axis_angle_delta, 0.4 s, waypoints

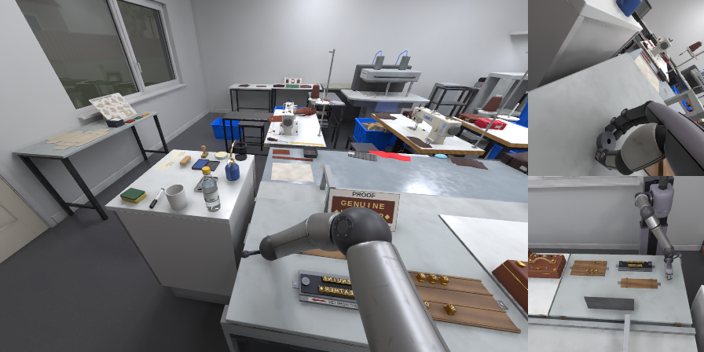R 569 -23 12, 0 0 -100, 99 -13 0, 21, tips 13 20 105, 20 54 105, 5 54 105, -9 34 55. Base. Camera 139 -1 674, 82 0 -57, 0 -100 0

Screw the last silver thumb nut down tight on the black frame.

position: -0.5 -1.4 4.1; rotation: 0.00 -0.03 1.00 11.6; gripper: 0.5; thumb: 0.1 0.9 -0.2; index: -0.1 -0.5 -0.1; middle: 0.0 -0.4 -0.2; ring: 0.0 0.0 -0.4
base: 0.0 0.0 0.0
